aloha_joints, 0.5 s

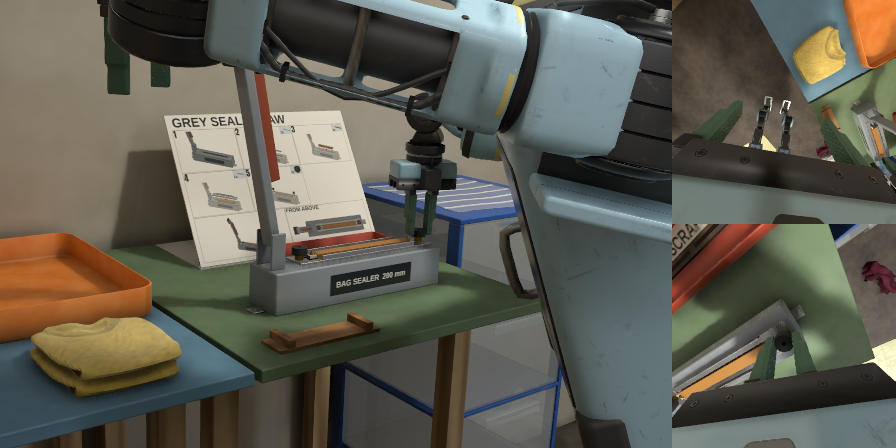R joints -30 51 56 117 68 -100 57, 210 -592 99, 1 -1 -100, -90 -43 -1, 23. L joints 119 9 -70 76 -85 113 -110, 496 20 380, 0 0 -100, 0 -100 0, 110. Torso joints 462. Base. Camera 177 868 441, 12 -97 -23, -99 -13 4
[2.079, 0.154, -1.227, 1.328, -1.489, 1.968, -1.922, 1.00, -0.525, 0.885, 0.977, 2.037, 1.178, -1.737, 1.002, 0.21, 0.462, 0.000, 0.000, 0.000]

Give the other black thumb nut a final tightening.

[2.082, 0.154, -1.225, 1.330, -1.488, 1.970, -1.919, 1.00, -0.527, 0.881, 0.986, 2.037, 1.188, -1.738, 1.898, 0.12, 0.462, 0.000, 0.000, 0.000]
